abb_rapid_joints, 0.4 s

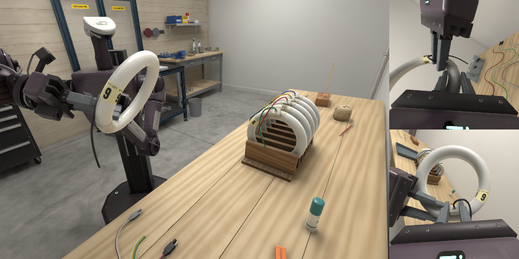R joints 107 2 -78 40 -44 45 -151, 646 180 327, 6 95 -29, 72 16 67, 21. L joints 30 -8 -21 120 51 -45 75, 626 182 278, 98 19 7, 14 -40 -91, 31. Torso joints 579. Camera 1056 348 467, -89 6 -45, 9 100 -5
T_ROB_R: MoveAbsJ [106.7,2.2,-78.1,40.0,-43.7,45.1,-150.7], vmax, fine, tool0;
T_ROB_R: g_MoveTo 21.4;
T_ROB_L: MoveAbsJ [30.3,-8.3,-21.1,119.7,51.3,-45.5,74.6], vmax, fine, tool0;
T_ROB_L: g_MoveTo 31.1;
Set_torso [578.9];

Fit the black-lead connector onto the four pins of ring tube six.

T_ROB_R: MoveAbsJ [106.7,2.1,-78.1,39.8,-43.7,45.2,-150.7], vmax, fine, tool0;
T_ROB_R: g_MoveTo 36.4;
T_ROB_L: MoveAbsJ [30.5,-8.3,-21.0,119.6,51.4,-45.7,74.5], vmax, fine, tool0;
T_ROB_L: g_MoveTo 0.0;
